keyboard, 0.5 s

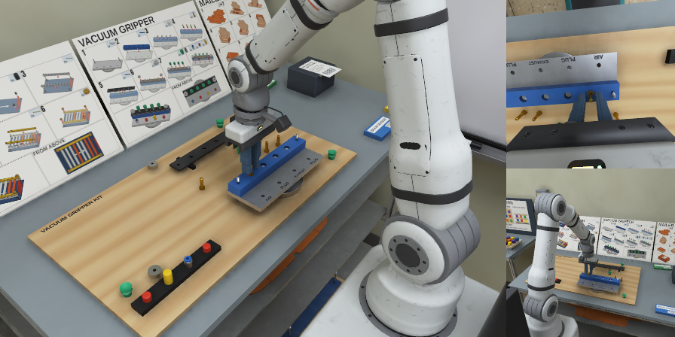R -2 591 798, 0 100 0, -63 0 -78, 18. Base. Camera 680, 0 60 80, 100 -1 0

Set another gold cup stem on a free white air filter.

> a56 r14 w6 z4
